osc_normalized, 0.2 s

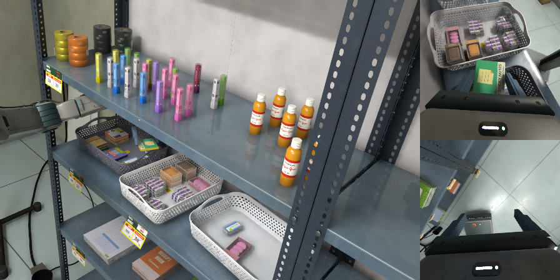R 725 -239 36, 0 0 -100, 0 -100 0, 110. L 519 673 122, 23 -61 -76, -93 -36 0, 69. Camera 621 -659 908, 9 86 -49, 99 -4 11

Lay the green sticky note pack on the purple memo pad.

[0.000, 0.000, 0.000, 0.000, 0.000, 0.000, -1.00, -0.229, 0.190, -0.080, 0.040, 0.000, -0.156, -0.21]
